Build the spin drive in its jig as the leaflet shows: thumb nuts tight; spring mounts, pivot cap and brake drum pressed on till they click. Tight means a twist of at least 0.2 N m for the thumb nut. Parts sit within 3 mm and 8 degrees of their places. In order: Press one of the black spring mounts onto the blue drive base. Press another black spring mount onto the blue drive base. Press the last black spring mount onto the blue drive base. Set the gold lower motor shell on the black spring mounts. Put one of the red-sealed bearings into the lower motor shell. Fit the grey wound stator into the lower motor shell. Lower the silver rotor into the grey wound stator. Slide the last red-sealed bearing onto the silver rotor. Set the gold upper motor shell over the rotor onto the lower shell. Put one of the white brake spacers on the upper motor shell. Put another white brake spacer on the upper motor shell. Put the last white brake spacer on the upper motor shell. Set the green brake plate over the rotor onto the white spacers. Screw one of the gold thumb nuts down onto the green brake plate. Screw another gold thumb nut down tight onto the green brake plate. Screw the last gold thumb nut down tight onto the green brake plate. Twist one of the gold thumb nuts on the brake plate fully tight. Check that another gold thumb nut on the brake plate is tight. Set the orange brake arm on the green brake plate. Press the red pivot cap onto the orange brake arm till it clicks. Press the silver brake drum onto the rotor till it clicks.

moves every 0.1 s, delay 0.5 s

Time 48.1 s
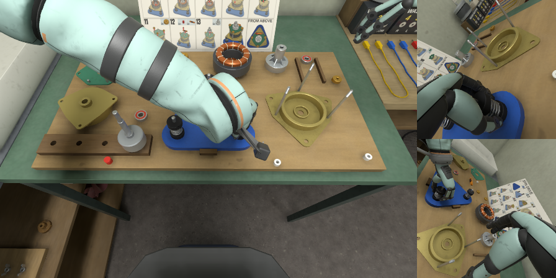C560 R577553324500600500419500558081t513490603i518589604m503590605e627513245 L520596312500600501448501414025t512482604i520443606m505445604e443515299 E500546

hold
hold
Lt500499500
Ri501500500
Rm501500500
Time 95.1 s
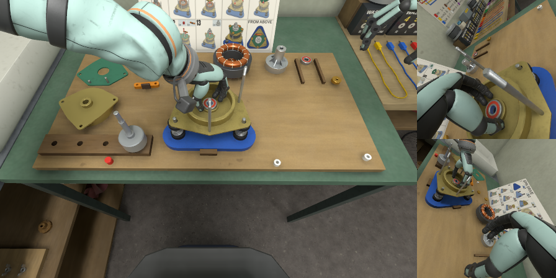C560 R577554324499600500419500558056t513505604i520573605m505573605e628517247 L502584322500600500423500436037t513486605i520436605m505437605e421505291 E500546

hold
L500492499
L500483498
L499473498
L499465498
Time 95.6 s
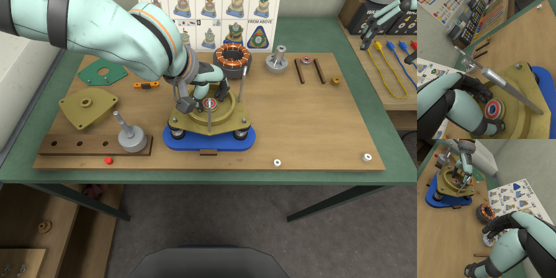C560 R577554324499600500419500558056t513505604i520573605m505573605e628517247 L502585322500600500423500436040t513487605i520434605m505434605e421505291 E500546

L499460499
L497459499
L486465499
L473474500500501500500
L460483501500502500500
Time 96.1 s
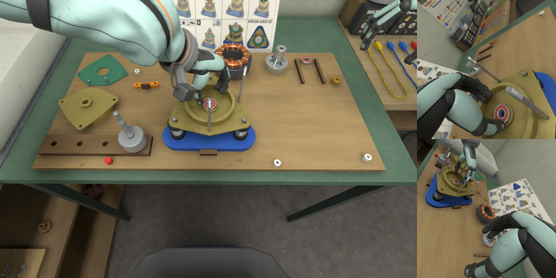C560 R577554324499600500419500558056t513505604i520573605m505573605e628517247 L502576322500600500423500436040t513487605i520435605m505435605e420501288 E500546

L451491501e462511481
L449494501500502501500e463513479
L449495501500502501500e464516478
L448495501500502501500e467517477
L448496501e470517476
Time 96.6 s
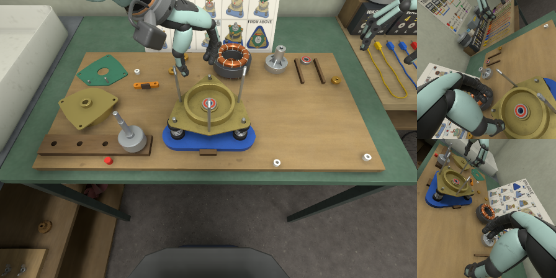C560 R577554324499600500419500558056t513505604i520573605m505573605e628517247 L494558322501600501422501437039t513487605i520435605m505435605e411496280 E500546

L448497502499502501500e475516477
L448497502499502501500e479515478
L448497502500502501500e482514478
L449497502e485512479
L454497501500501501500e489510484
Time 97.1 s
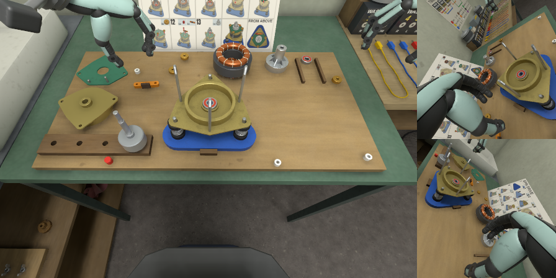C560 R577553324499600500419500558056t513505604i520573605m505573605e628517247 L467555323501600501420501440039t513487605i520435605m505435605e391503267 E500546

L460497501499501501500
L470498500499501501500
L480499500
L491498500
hold
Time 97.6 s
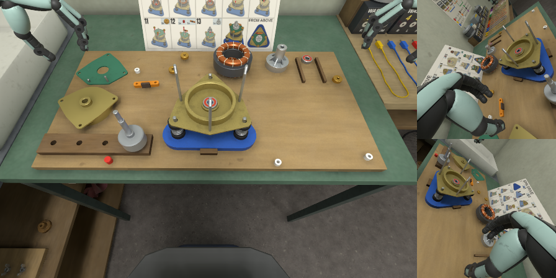C560 R577553324499600500419500558056t513505604i520573605m505573605e628517247 L439553325501600501418501442039t513487605i520435605m505435605e379511253 E500546

L500499499
hold
hold
hold
hold
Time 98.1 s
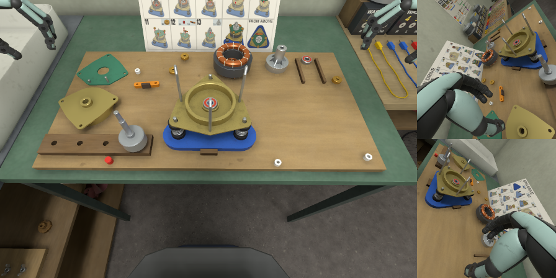C560 R577553324500600500419500558056t513505604i520573605m505573605e628517247 L427553326500600500417500444039t513487605i520435605m505435605e376514248 E500546

L501498498
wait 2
L500499499
hold
R500499500
R500502504501503498500
R499506512501507497500
R497511522502511496500
R496516531505514495500
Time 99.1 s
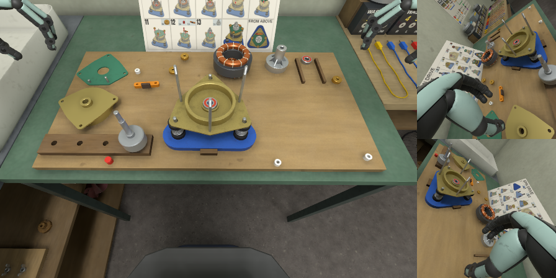C560 R577553324500600500419500558056t513505604i520573605m505573605e628517247 L428553325500600500418500443039t513487605i520435605m505435605e376514248 E500546

R492519538507516495500
R487520542510517497500
R480521544514515500500
R471521543516511503500
R462520539516507507500
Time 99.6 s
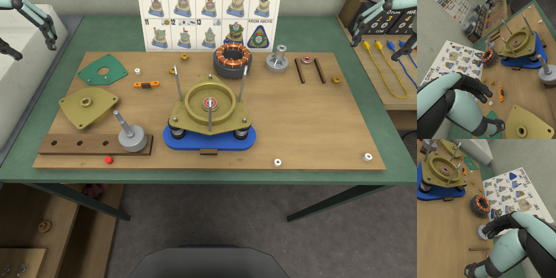C560 R577558332505600502427502568056t513505604i520573605m505573605e627517251 L428553325500600500418500443039t513487605i520435605m505435605e376514248 E500546

R453520532516502510500
R447520523514497513500
R446520513511493514500e482525527
R448519504508491514500e483524523
R453517496505490512500e485521518
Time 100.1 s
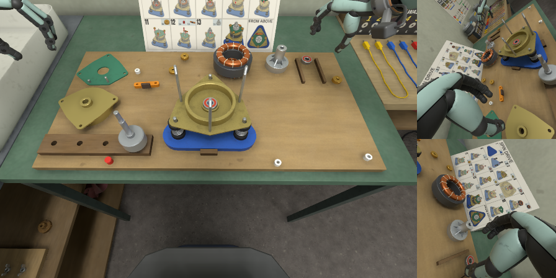C560 R566570356507598520447487584056t513505604i520573605m505573605e620519267 L428553325500600500418500443039t513487605i520435605m505435605e376514248 E500546

R461514493502491510500e487518514
R472509493501493508500e490514510
R485505494500496505500
R495502496500498502500
hold
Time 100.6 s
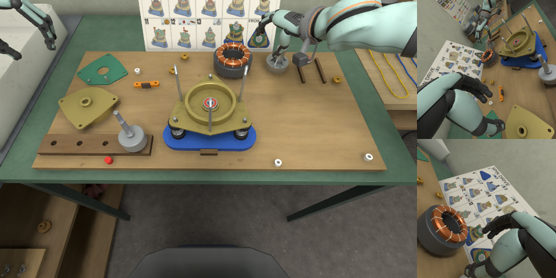C560 R537581366482591537446459574056t513505604i520573605m505573605e610530282 L428553325500600500418500443039t513487605i520435605m505435605e376514248 E500546

hold
R500498499
R500499499t500503500i500498500m500497500
R501505499t500505500i500496500m500495500
R501512499t500505500i500496500m500495500
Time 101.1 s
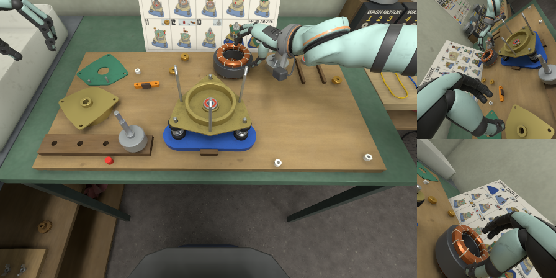C560 R526585364470588536444453568056t513505604i520573605m505573605e607536286 L428553325500600500418500443039t513487605i520435605m505435605e376514248 E500546

R501519499t500501500i499500500m500499500
R501523499t500509499i499496499m500496499
R501520499t500502500i500498500m500499500
R500515499t500506500i500497500m500496500
R500507499t500498500i501500500m500501500
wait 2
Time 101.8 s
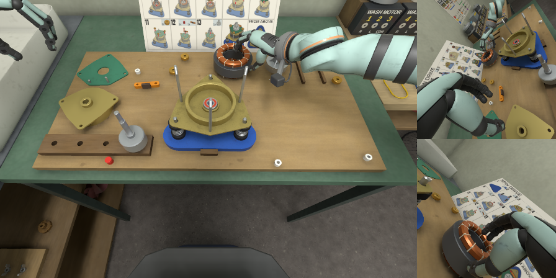C560 R526591364470588536444453568048t513509604i520570606m505569605e607541287 L428553325500600500418500443039t513487605i520435605m505435605e376514248 E500546

Rt500503500i500497500m500497500
Rt500505500i500495500m500495500
hold
Rt500504500i500495500m500495500
Rt500499500i500495500m500495500
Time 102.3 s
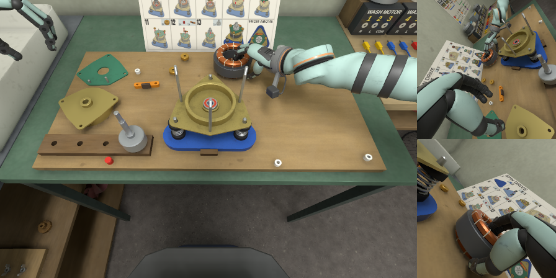C560 R526598364470588536444453568043t513512604i520568605m505568605e606548287 L428553325500600500418500443039t513487605i520435605m505435605e376514248 E500546

hold
Ri500496500m500495500
Ri500496500m500501500
R501499498t500501500i499500500m500499500
Rt501514498i499495499m500494498
Rt502526493i498488496m499487495
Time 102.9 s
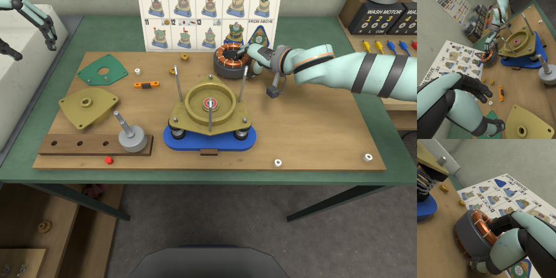C560 R526598364470588536444453568033t513516604i520561605m505561605e606548287 L428553325500600500418500443039t513487605i520435605m505435605e376514248 E500546

Rt503533488i498483494m499483493
hold
Rt503531488i498482494m500482492
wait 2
Rt502528490i499484495m498484494
Rt502531488i499482495m498482493
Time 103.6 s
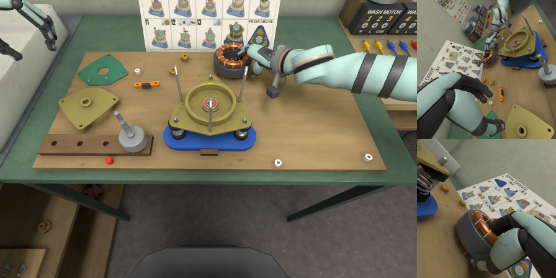C560 R526598364470589536444453569026t513519604i519558605m505558605e607548287 L428553325500600500418500443039t513487605i520435605m505435605e376514248 E500546

hold
Rt502528490i498484495m499484493
Rt502531488i498482494m498482492
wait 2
R500491499i497483494
R500485499
R501485499
R501488498
hold
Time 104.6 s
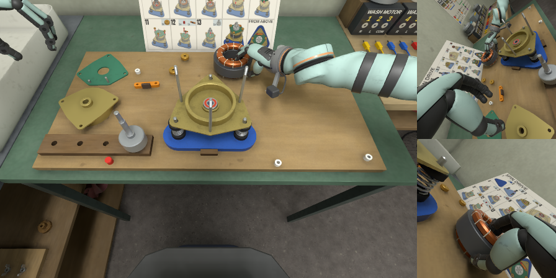C560 R526598364471589536444454569026t514519604i521557605m506558605e606548287 L428554325500600500418500443039t513487605i520435605m505435605e376514248 E500546

hold
hold
Re497492502
Re495484504
Re494483504
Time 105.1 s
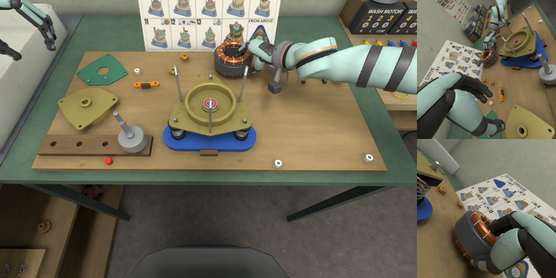C561 R526595363471589535444454569026t513518604i519557605m505557606e606544286 L428553325500600500418500443039t513487605i520435605m505435605e376514247 E500546

Re493485504
Re493486503
Re493487503
Re491487504
Re490486504
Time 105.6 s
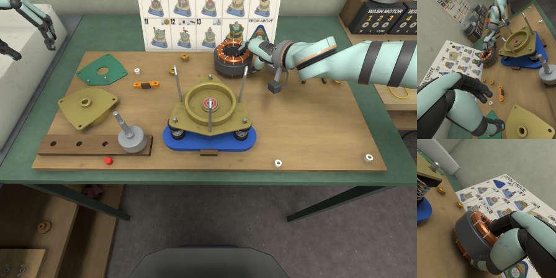C561 R526595363471589535444454569026t512518604i519557605m505557606e605540287 L428553325500600500418500443039t513487605i520435605m505435605e376514247 E500546

Re492490503
hold
hold
hold
R500487497
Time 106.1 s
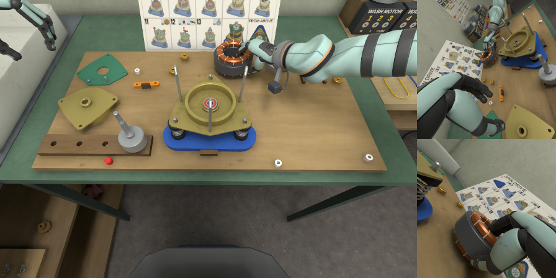C561 R526595364471589535444454569026t512518604i519557605m505557606e601530289 L428553325500600500418500443039t513487605i520435605m505435605e376514247 E500546

R500478497
R500467497502498502500
R501458496502497502500
R501446494502497501500
R500441491502496501500
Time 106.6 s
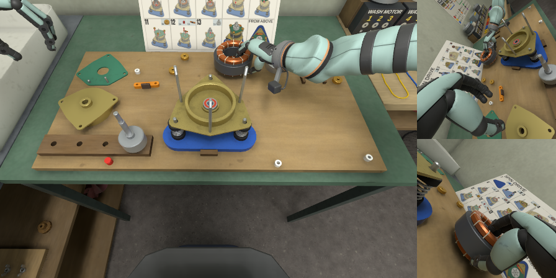C561 R526595364471589535444455569026t512518604i519557605m505557606e598527290 L428553325500600500418500443039t513487605i520435605m505435605e376514247 E500546

R498442488501495502500
R498445484501495502500
R495450476501495502500t505533487
R492457467501494502500
R489470458501493502500
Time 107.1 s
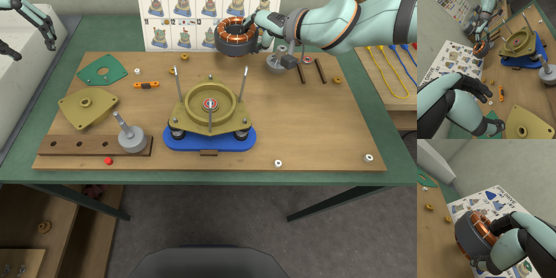C561 R526575362469589535441454566026t512518604i519556605m505557606e599515285 L428553325500600500418500443039t513487605i520435605m505435605e376514247 E500546

R487482452502492502500
R487491449501492502500
R487495449501492502500
R486499449501491502500
R487503451500491502500e508504493
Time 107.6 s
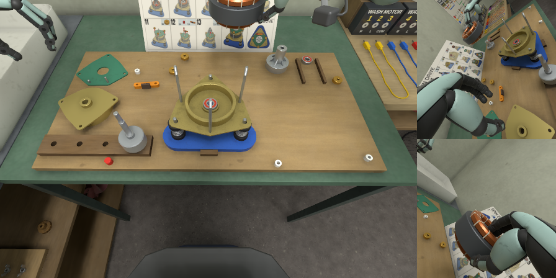C560 R523551350465588531435453560026t513518604i519556605m505557606e601498274 L428554325500600500418500443039t513487605i520435605m505435605e376514247 E500546

R491511463500494502500e506509501
R494519477500496502500e505517511
R498526489e504522517
R500527496e503523518
R501521498e502520515
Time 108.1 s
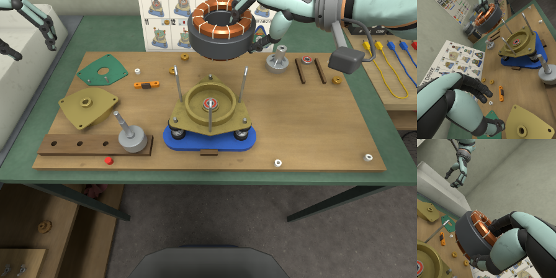C560 R515550323459587526428451549026t513518604i519556605m505557606e606494264 L428554325500600500418500443039t513487605i520435605m505435605e376514248 E500546

R502513498e501516511
R501503497e501511506
Re502507502
hold
R501495498
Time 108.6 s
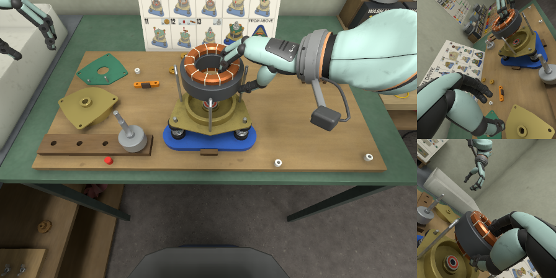C561 R512564315457587523426451546026t513518604i519556605m505557606e607500269 L428553325500600500418500443039t513487605i520435605m505435605e376514248 E500546

hold
hold
R502494497t503533487i499485495
hold
hold
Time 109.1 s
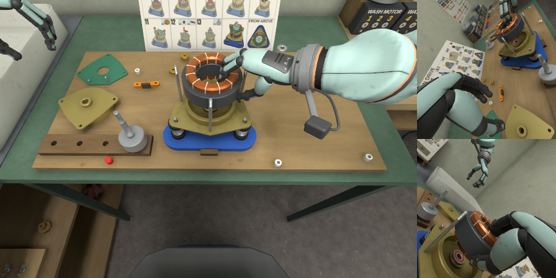C560 R512567316457587523426451546026t513518604i519556605m505557606e607503271 L428553325500600500418500443039t513487605i520435605m505435605e376514248 E500546

hold
R499497500
R498501501
R498506501
R500509499
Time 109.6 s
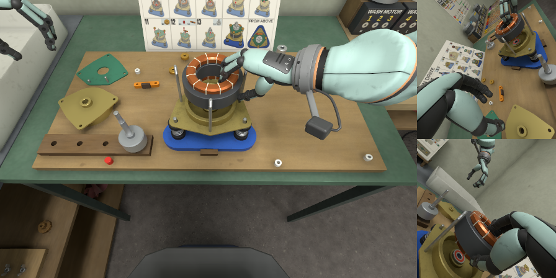C560 R513567315457587523426451546026t513518604i520556605m505557606e608503271 L428553325500600500418500443039t513487605i520435605m505435605e376514248 E500546

R501509498e501512507
R501507497e501510506
R501505497e502511505
R501503497e503509503
R501500498e502507502
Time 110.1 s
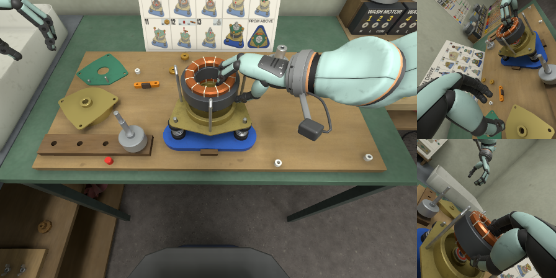C560 R512571317457587523425452546026t512518604i520556605m506557606e607505274 L428553325500600500418500443039t513487605i520435605m505435605e376514248 E500546

R501497498e503504500
R501495498502500502500
hold
hold
R501498498500500503500
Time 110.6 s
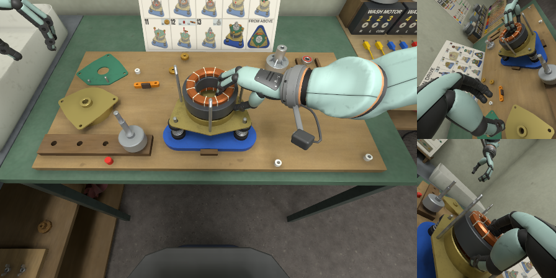C561 R512577316457587523426451546026t512517604i520556605m506557606e606509277 L428553325500600500418500443039t513487605i520435605m505435605e376514248 E500546

R500505499499500502500t503526492i499489497m499487494
Rt501509498i500496499m500495498
Rt500499500i500501500m500501500
Rt500498500i500501500
R501500499t500498500i500501500m500501500
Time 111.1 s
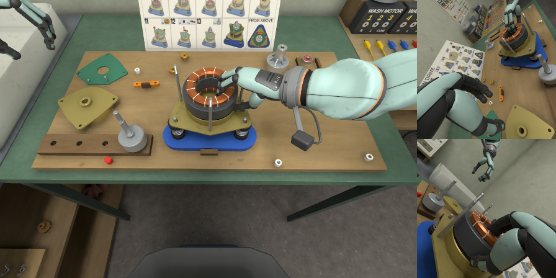C561 R512577316457587524426451545026t512518604i520556605m506557606e607509277 L428553325500600500418500443039t513487605i520435605m505435605e376514248 E500546

Rt500498500i500502500m500502500
Rt500496500i500505500m500506500
Rt500493500i499510499m500510499
Rt501496500i500508499m500507499
hold
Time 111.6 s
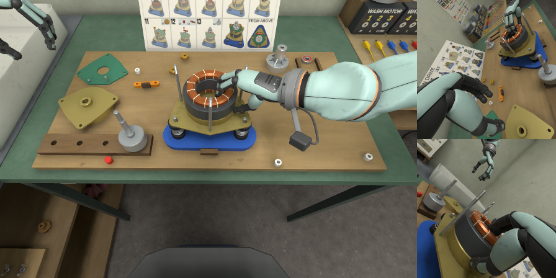C560 R512578317456587523426450546031t512515604i520558606m506559606e607512278 L428553325500600500418500443039t513487605i520435605m505435605e376514248 E500546

Rt500501500i500501500
hold
hold
hold
hold
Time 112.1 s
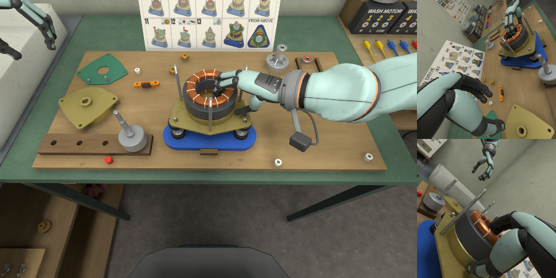C560 R512579317456587523427450546046t513510604i520567605m506568605e607512278 L428553325500600500418500443039t513487605i520435605m505435605e376514248 E500546

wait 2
R500492499
R500483499
R500473499
R501466499
R501463498
R500463498
R500470499
R501480499
R501490499
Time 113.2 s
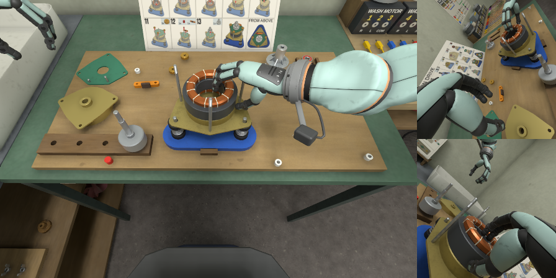C560 R512572317456587523427450546045t512510604i520568605m506568605e608508275 L428553325500600500418500443039t513487605i520435605m505435605e376514248 E500546

hold
hold
R501498499
R501497501501501501500
R503495505502502501500
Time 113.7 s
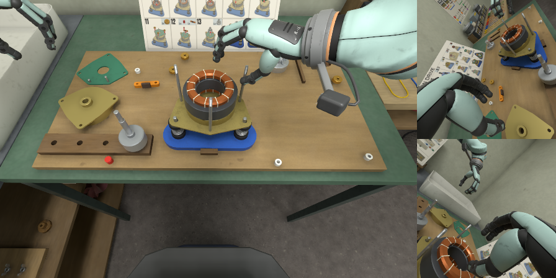C560 R512556317456587523426450546045t512511604i520568605m506568605e608498267 L428553325500600500418500443039t513487605i520435605m505435605e376514248 E500546

R507492511504504501500
R511489518505507502500
R516487523506511501500e506504498
R522485528508514500500e507506497
R529485531508516498500e508507496
R536487533507518496500e509507495
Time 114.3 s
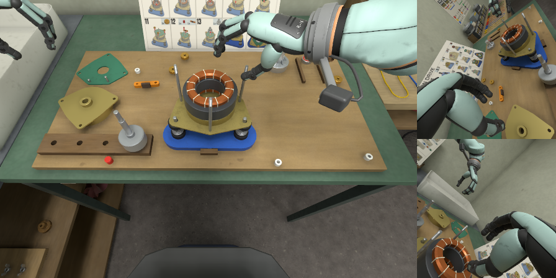C560 R512555318455586525428449546045t512511604i520568605m506568605e608498266 L428553325500600500418500443039t513487605i520435605m505435605e376514248 E500546

R543490533505520493500e509507494
R550495529502521490500e509507493
R555499523498520488500e510508492
R558503515493518487500e510507491
R557509505488514486500e510507490
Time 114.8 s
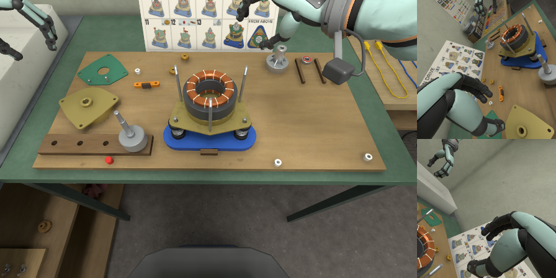C560 R523548333462582544439443554045t512511604i520568605m506568605e612500264 L428554325500600500418500443039t513487605i520435605m505435605e376514248 E500546

R552512496485510486500e509508491
R544514488482505487500e508508492
R536513481480499490500e508507491
R528510476479493494500e507505490
R520506473481489498500e506506491
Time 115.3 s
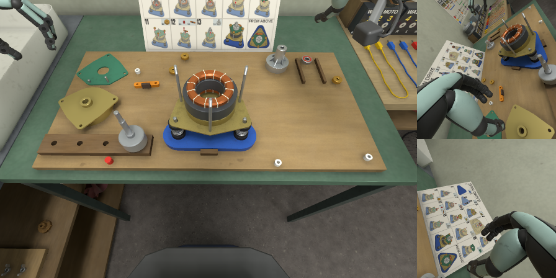C560 R551548348496586551452453574045t512511604i520568605m506568605e618505259 L428553325500600500418500443039t513487605i520435605m505435605e376514248 E500546

R513502473484486501500
R507498475487484504500
R503495478490484505500
R501493481493485506500
R500493485495487506500
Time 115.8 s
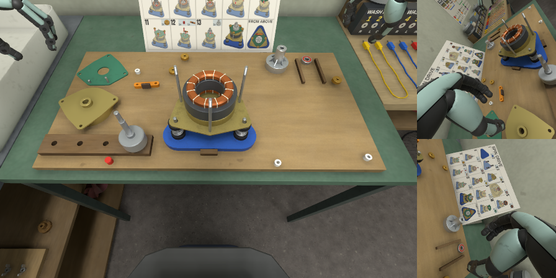C560 R575556340516597520448491585045t512511604i520568605m506568605e623509252 L428553325500600500418500443039t513487605i520435605m505435605e376514248 E500546

R499493489497490505500
R499495492498493504500
R500497495
R500498498500499501500
hold
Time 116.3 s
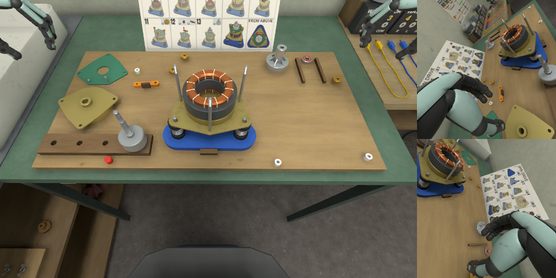C560 R578555327506600503426503567045t512511604i520568605m506568605e627513246 L428553325500600500418500443039t513487605i520435605m505435605e376514248 E500546

R500498499
hold
Lt502499500i500498500
Lt520489499i500490500m500493502
Lt540471490i501466492m500476502
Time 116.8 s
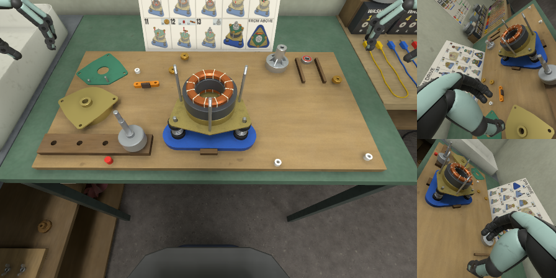C560 R578553324500600500419500558045t512511604i520568605m506568605e627513245 L428553325500600500418500443039t513487605i520435605m505435605e376514248 E500546

Lt543453476i502457485m499456495
Lt524443464i502458478m498448482
Lt496448464i501475482m498461480
Lt486468477m499480485
Lt488487491i500498498
Lt495497499i499510506m500505503
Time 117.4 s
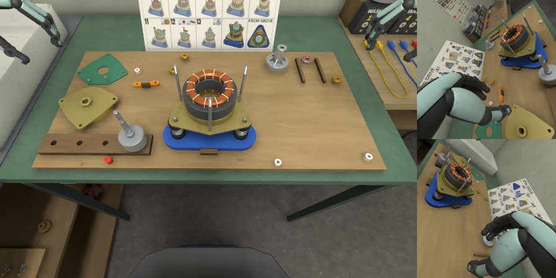C560 R578553324500600500419500558045t512511604i520568605m506568605e627513245 L428553325500600500418500443042t541471602i521414603m506420608e376514248 E500546

Lt502502502i498529510m500522511
Lt504505504i497544505m500542508
Lt503504504i498538497m500547499
Lt503504503i499521494m500530493
Li500508496
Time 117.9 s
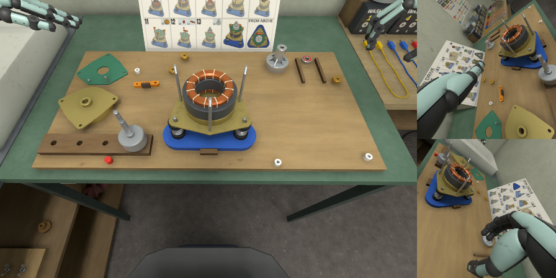C560 R578553324500600500419500558045t512511604i520568605m506568605e627513245 L428553325500600500418500443023t549414562i522382585m504375590e376514248 E500546

Li500503498m500505497
Lt501501500
hold
L501502501500497499500
L504507504499492497500
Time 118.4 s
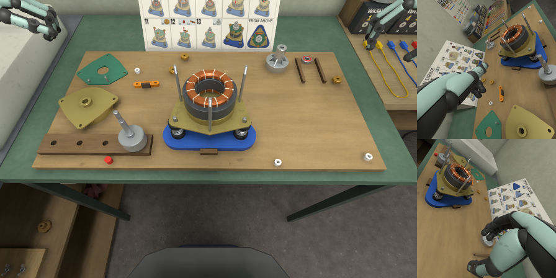C560 R578553324500600500419500558045t512511604i520568605m506568605e627513245 L428553325500600500418500443000t553418567i519430590m504426596e376514248 E500546

L506514507499486494500
L509520510499480491500
L513523511500476488500
L517524511500475483500
L522524508500476478500e500503504
L527521502500479472500e500503504
